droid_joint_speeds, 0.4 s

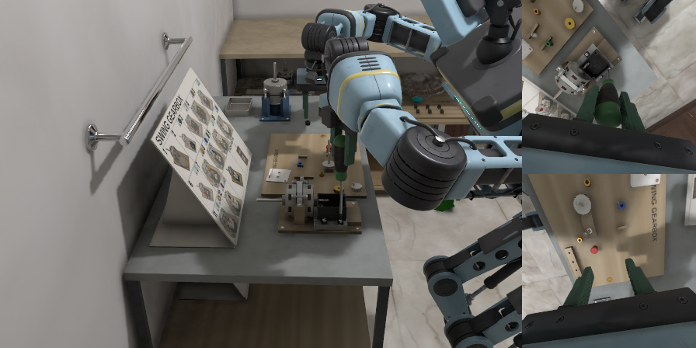R joints 135 56 -91 113 -81 95 -29, 482 -269 126, 0 0 -100, 100 -6 0, 52. L joints 136 28 -79 106 105 -103 -69, 460 95 195, -1 1 -100, -51 86 1, 33. Torso joints 287. Base. Camera 596 1053 721, 3 -86 -51, -100 -2 -3

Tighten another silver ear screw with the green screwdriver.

[0.00, 0.00, 0.00, 0.00, 0.00, 0.00, 0.00, 0.53, 0.17, 0.03, -0.20, 0.02, 0.10, 0.15, 2.12, 1.00, -0.001, 0.000, 0.000, 0.000]
